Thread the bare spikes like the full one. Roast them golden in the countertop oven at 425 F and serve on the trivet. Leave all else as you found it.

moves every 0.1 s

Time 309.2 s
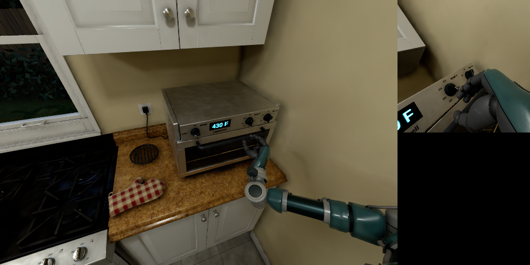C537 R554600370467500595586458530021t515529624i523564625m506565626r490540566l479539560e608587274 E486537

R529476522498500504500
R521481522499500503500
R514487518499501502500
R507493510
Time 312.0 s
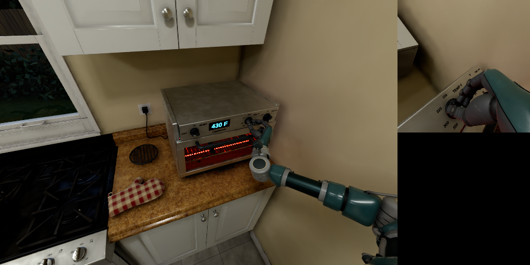C537 R560592388468500595588462530007t530531626i522553621m508553620r490540566l479539560e606585279 E486537

Rt482518495
hold
hold
hold
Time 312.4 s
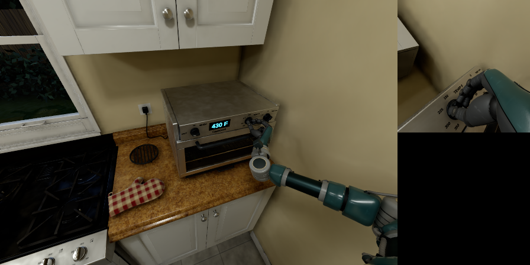C537 R560592388468500595588463530007t526531626i522553621m508553620r490540566l479539560e606585279 E486537

R496502500498500503500
R496502499497500506500
R496502499497500508500
R496502500497501507500
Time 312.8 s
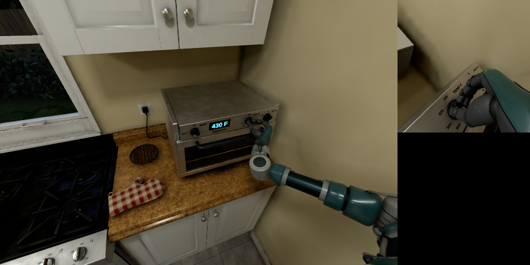C537 R560592388467499594590470531007t524531626i522552621m508553620r490540566l479539560e606585279 E486537

hold
hold
R497503500499500500500
hold
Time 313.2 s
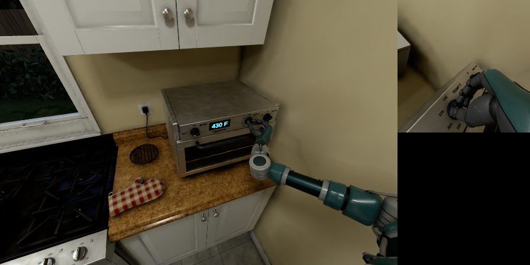C537 R560592388467499594591474531008t524531626i522552621m508554620r490540566l479539560e606585279 E486537

hold
R496503500498501502500
R496503500497501505500
R496503500497501506500
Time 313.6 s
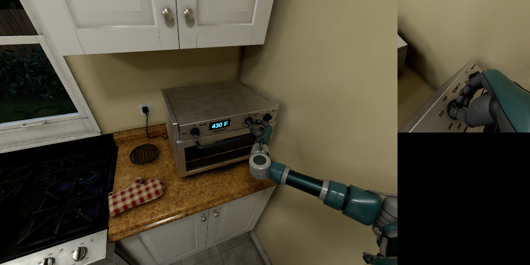C537 R560592388468499595592478531008t523531626i522552621m508554620r490540566l479539560e607585279 E486537

R496503500498500505500
R496503500498500503500
hold
hold
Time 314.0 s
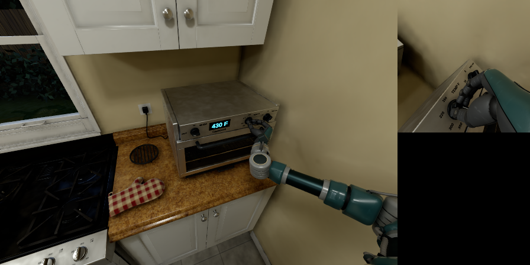C537 R560592388467499595593482532008t522531626i522552621m509554620r490540566l479539560e607585279 E486537

R497503500498501504500
R496503500497501507500
hold
R496503500498500502500
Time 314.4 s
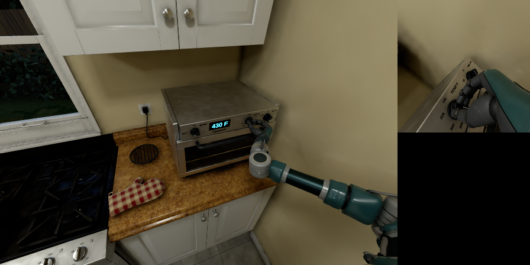C537 R560592388468499595594489532008t520530626i522552621m509555620r490540566l479539560e607585279 E486537

hold
hold
R496503500498500502500
R496503500498500505500
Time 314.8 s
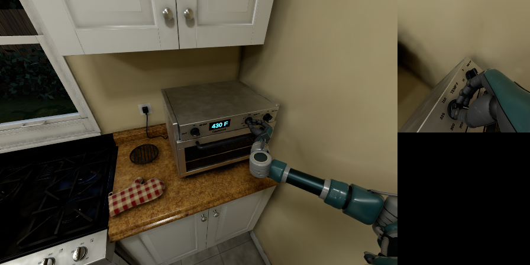C537 R560592388467500595594491533008t519530626i522552621m509555620r490540566l479539560e607584279 E486537

R496503500497501506500
R496503500497501506500
hold
hold
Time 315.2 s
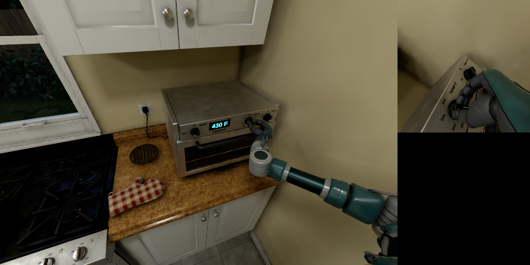C537 R560592388468499595595498532008t518530626i522551621m509555620r490540566l479539560e607584279 E486537

R496503500498500502500t505518495
R496503500497500504500t508517496
R496502500496500506500t510517496
R496501500496500506500t510517495
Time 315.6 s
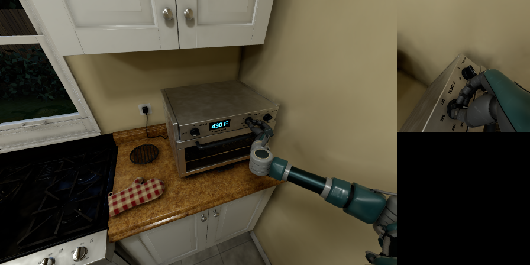C537 R560592388468501595595504532009t520530627i522551621m509555620r490540566l479539560e607584279 E486537

R496501500497500504500t510517495
hold
hold
hold
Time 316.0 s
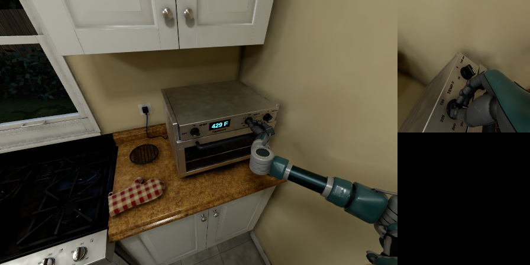C537 R560592388467502595594506532009t521530627i522551621m509555620r490540566l479539560e607583279 E486537

R496501500503500495500t503513497i499494497m497490495
R496502500506500490500t501504499i500498499m499497498
R496502500506500486500t500499500i500501500m500501500
R496503500506501485500t499498500i500501500m500502500
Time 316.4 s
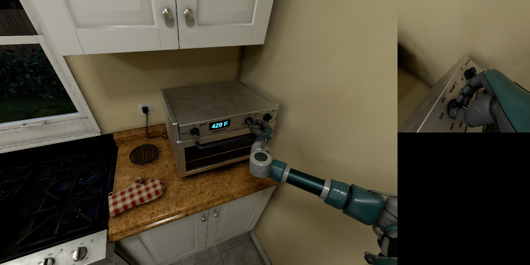C537 R560592388467500595594490532010t523530626i522554621m509556620r490540566l479539560e607585279 E486537

R497503500505501486500t499497500i500501500m501502500
R497503501504500488500t499496500i500501500m501502500
Rt498495500
R497502500500500497500t497494500m500499500
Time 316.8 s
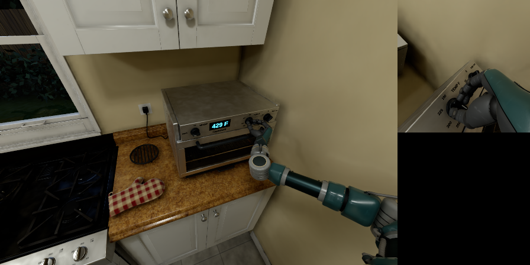C537 R560593388468500595592476531014t524529626i523556622m510559621r490540566l479539560e606586279 E486537

Rt496494501m499497500
Rt496495501i499499499
hold
hold
Rt494510498i501510504m498502503
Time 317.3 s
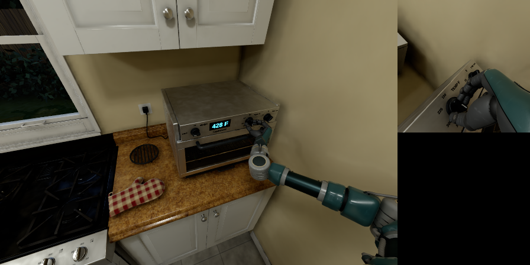C537 R560593388468500595592476531019t520523627i522556621m509557621r490540566l479539560e606586279 E486537

Rt495511498m497501504
Rt498523494i501504502m497500501r500500499l500501499
R500499501t501525492i500498500m498496498r500500497l500500498
Rt502521492i499494498m499495497l500500497
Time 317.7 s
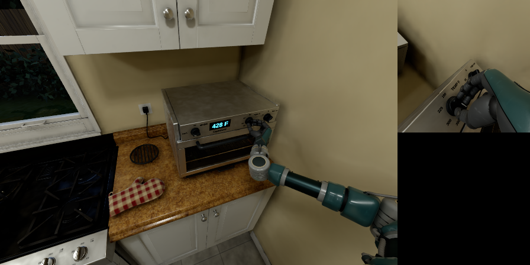C537 R559593388468500595592476531011t515535624i523563625m506559624r490540565l479539559e607586279 E486537

Rt502521492i499493498r500500497l500500497
Rt502522491r500500497
Ri499492497m500494497r500500497l500501498
Rt503524490i499491497m500493497r500500497l500501498
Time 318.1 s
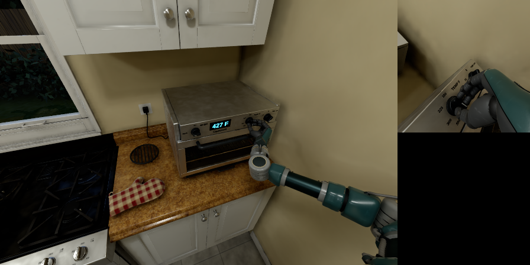C537 R559593388468500595592476532011t515536624i523564625m506559624r490540561l479539556e607586279 E486537

R501499501502500497500r500501498
R501499501503500493500t503526489i499490497l500501498
R501499501503501491500t503527488i499489497m500492496r499501498
R501499501503501491500
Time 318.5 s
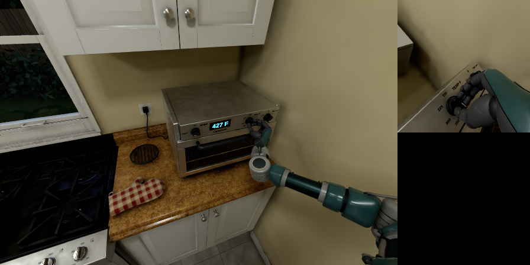C537 R559593388467500594590469531011t517535624i523564625m506558623r490541559l478541553e607586279 E486537

R501499501503501491500t502529487i499488496m499492496r500501498
R501498501503500492500t502530486r500501499l500500499
R501498501502500494500
Rt502531484i498486495m500491495r500501499
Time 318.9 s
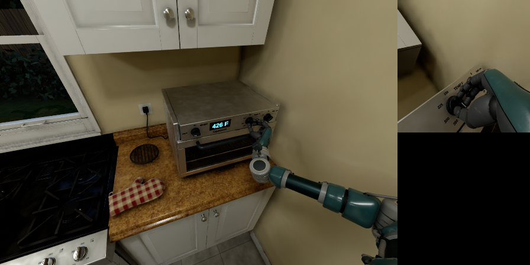C537 R559593388467501594586459530010t517536624i524564625m505557623r490542558l478541552e607586279 E486537

R501499501501501499500
Rt502533483i498485495m500491495l500501499
hold
hold
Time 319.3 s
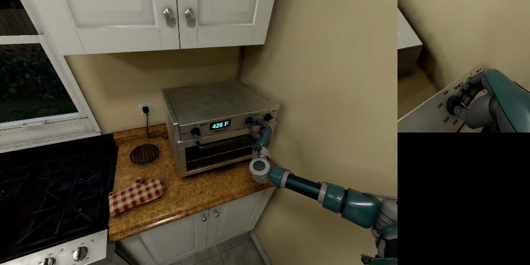C537 R560593388467500594586458530009t517536624i524564625m506557623r490543557l478542551e607586279 E486537

R501498501501501497500
R501498502502501495500
R501498502502501494500
R501498502502501494500
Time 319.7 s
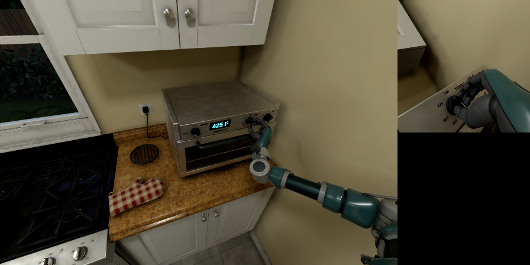C537 R560593388467500595584453529009t518537624i524564625m505556623r490543557l478542551e607587279 E486537

hold
hold
R501498501501500497500
R501498502502500495500
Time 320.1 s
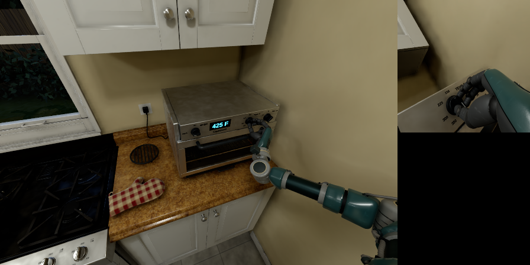C537 R560593388467501594581449529007t518538623i524564625m505556623r490543557l478542551e607586279 E486537

R501498502t502533483i497482493m500489494r500500499
hold
hold
R501498502501501497500
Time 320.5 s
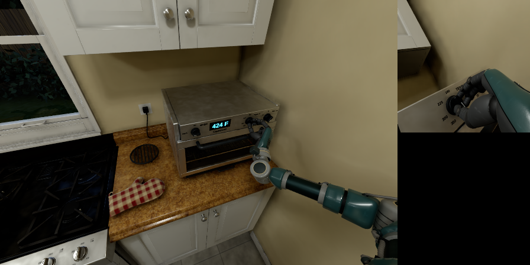C537 R560593388467500594580447528007t519538623i524564625m506556623r490543556l478542551e607587279 E486537

R501498502502501495500e500496502
hold
hold
hold
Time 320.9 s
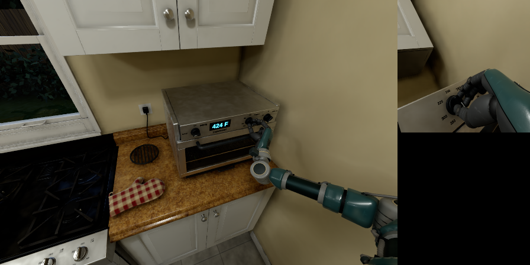C537 R560594388467500595578443527007t519538623i524565625m507555623r490543556l478542551e607586279 E486537

R501497502501500497500
R501497502502500495500
hold
R501497501501501498500
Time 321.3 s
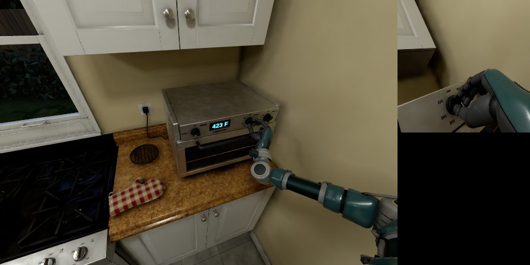C537 R560594388467500594575440526007t520538624i523565625m507555622r490543556l478542551e607586279 E486537

hold
Rt499533483i498482494m499490495
hold
R501497502501500497500
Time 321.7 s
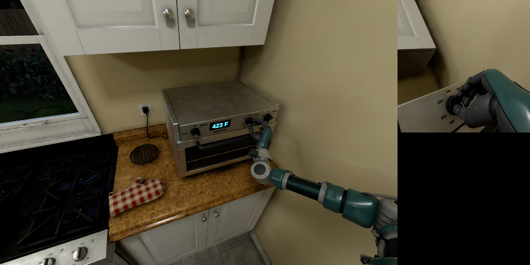C537 R560594388468500595575440526007t520538624i523564625m506555623r490543556l478542551e607586279 E486537

R501497502502500495500
hold
hold
R500497502501500497500t497533483m499491495
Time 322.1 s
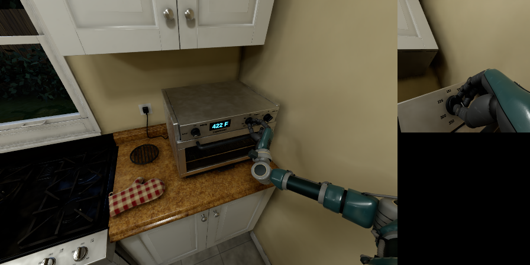C537 R560594388467500595573436525007t520538624i523564625m506554623r490543556l478542551e607586279 E486537

R501497502502500495500
hold
hold
R501497502501501496500
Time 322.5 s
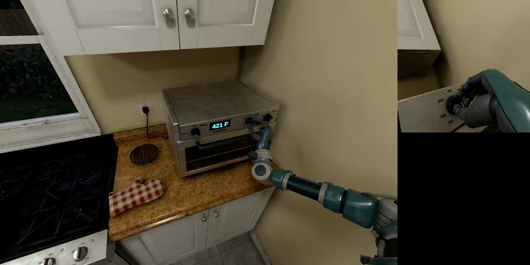C537 R560594388467500595570433524007t520538624i523564625m506554622r490543556l478542551e607586279 E486537

R501497502502501494500
hold
hold
R501497502501500497500t495533483
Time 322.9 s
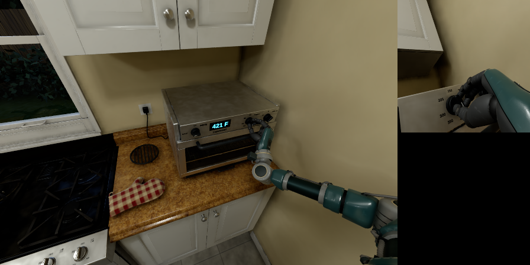C537 R560594388468500595567430523006t520538624i524565625m506554622r490543556l478542551e607586279 E486537

R501497502501500496500
R501497502501500496500
hold
hold
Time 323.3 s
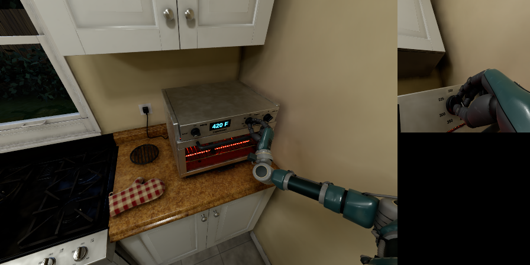C537 R560594388468500595565427522006t520538624i524565625m506554622r490543556l478542551e607586279 E486537

R501497502501500498500
R501497502502500496500
hold
hold
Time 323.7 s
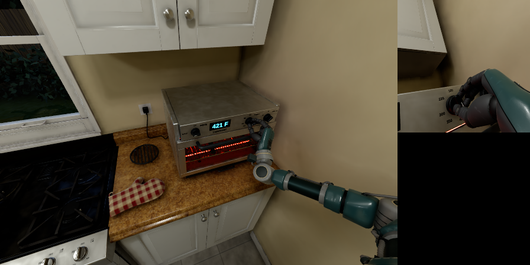C537 R560594388467500595563425521006t520538624i524565625m506554622r490543556l478542551e607586279 E486537

R500497502497500506500t496525489i499486496m499494497
R500497502495500514500t498509497i500495499m500498499
R500498502493501520500t501500500i500501500m500501500
R500498502492501523500t501499500i499502500
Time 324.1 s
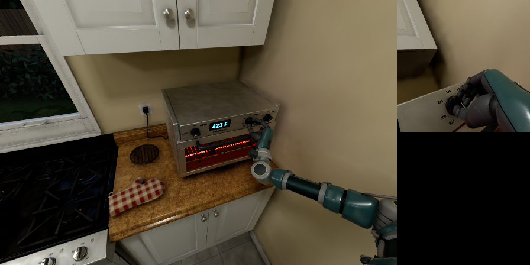C537 R560594388468500595574438525008t519536624i524564625m506555623r490543556l478542551e607586279 E486537

R500498502492500523500t501499499i499504500m500501499
R499498501493500520500t501499499i500504500m500502499
R500498497496501512500t502499499i500504500m500504500
R501498492i500501500
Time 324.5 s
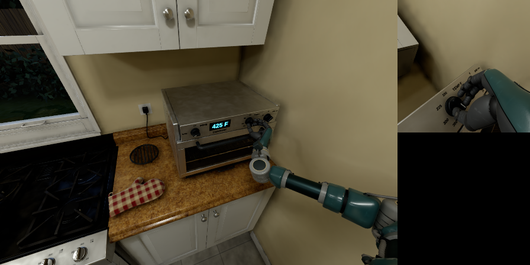C537 R560594387468500595588462530016t520533624i524569625m506559623r490543556l478542551e607586278 E486537

R504498486i500499500
R505498482i500496500
R503498486t497497500m500502501r500500503l501498502
Rt496497501m500504502r500499504l500499503
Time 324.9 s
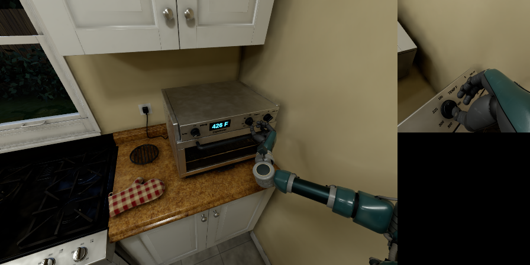C537 R562593382468500595588462530017t519531624i524565625m506561623r490543557l478541552e609583275 E486537

Rt496497501r500498507l501498506
Rt497498501m500503501r500499504l500499503
Rr499501503l501498503
Rr500500502l501499503
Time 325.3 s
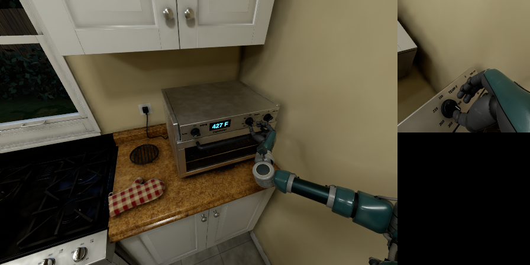C537 R562593383468500595588462530021t516529625i524565625m506564625r490542563l479539557e609583275 E486537

R499501491t499500500r500500502
R498504479501500499500
R492509469501500497500r500499501
R482516464501500496500r500499501e501503496
